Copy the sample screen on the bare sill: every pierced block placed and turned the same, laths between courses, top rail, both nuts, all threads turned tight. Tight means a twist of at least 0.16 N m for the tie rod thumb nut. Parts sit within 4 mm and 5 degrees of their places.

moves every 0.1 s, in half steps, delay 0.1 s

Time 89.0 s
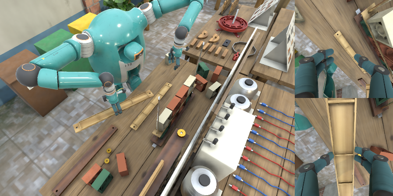C553 R445701384503600497550496414048t500467645i512533647m488532647e376617368 L535691462491600500528503404051t500535645i512467647m488467646e569610527

hold
hold
hold
hold
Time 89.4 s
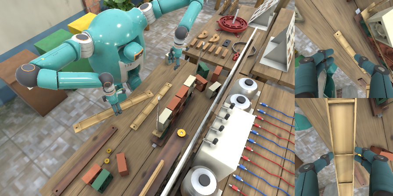C553 R445702383503600497550496414048t500467645i512533647m488532647e376617368 L534691462491600500528503404051t500535645i512467647m488467646e569610527

hold
hold
R516486503500498500500 L517508507500492500500t500508500i500492500m500492500
R536468507500494500500 L541516513500480500500t500516500i500484500m500483500
R559448511500490500500 L563524519500456498500t500523500i500476500m500476500
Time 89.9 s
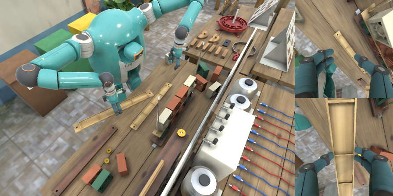C553 R445701384503600497550496414048t500467645i512533647m488532647e377617367 L535691462491600500528503404051t500535645i512467647m488467646e569610528

R577434515500488500500 L577528521500432496500t500521500i500477500m500477500
R589424516500490500500 L587534521500422496500t500514500i500483500m500484500
R593420518500490500500 L595538518500424496500t500510500
R593418518500490500500e592462500 L605542511502428496500e499512512
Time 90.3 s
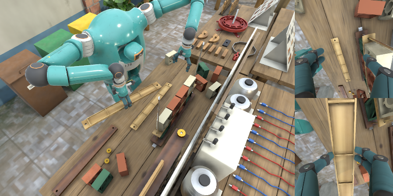C553 R461687387503600498557496418048t500467645i512533647m488532647e391613364 L552698466493600497568502426102t500560646i512440647m488440647e568613538

R593418518500492500500 L612546501502430496500
R595416518500492500500 L615548488502430496500t500500499
R595418518500492500500 L614550478502430496500t500499500
R593418516500492500500 L611552465502426496500
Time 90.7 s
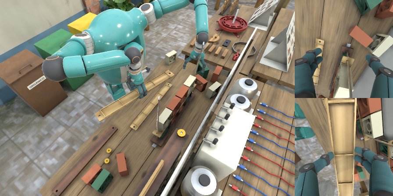C553 R481669391503600498563496422048t500467645i512533647m488532647e410605365 L575707467497600496596502472110t500565645i512437647m488437647e570617537

R593418516500492500500 L608554455504424498500
R595418518500490498500e587466541 L603554446504422498500
R595422518500488498500 L597550446504424498500
R597422520498488500500 L578540452502436498500
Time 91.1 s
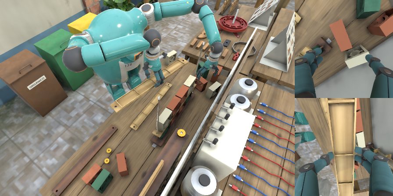C553 R502652395503600498568497426048t500467645i512533647m488532647e429599372 L599719458499600498596502527110t500564645i512437647m488437647e573627521

R598430522500488500500 L555534463502450498500
R600438527500488498500 L534524473500466498500
R596450526498490498500 L517516485500480498500
R584466525498488498500 L506510495
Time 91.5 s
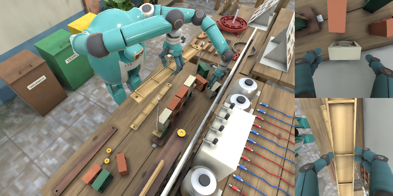C553 R523636400503600499574497433048t500467645i512533647m488532647e450595386 L612725450500600499578501562110t500564645i512437647m488437647e572637506

R566480522498486498500
R541494511498486500500
R518504504500488500500
R504506498500494498500
